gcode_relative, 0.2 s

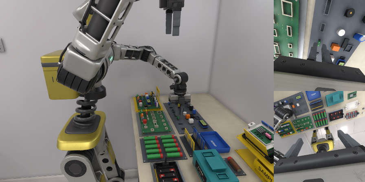R 339 -37 497, 0 0 -100, 0 -100 0, 110. L 448 199 42, 0 0 -100, 100 5 0, 15. Base. Camera 197 -693 523, 2 94 -35, 100 -3 -3

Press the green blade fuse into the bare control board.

G4 P0
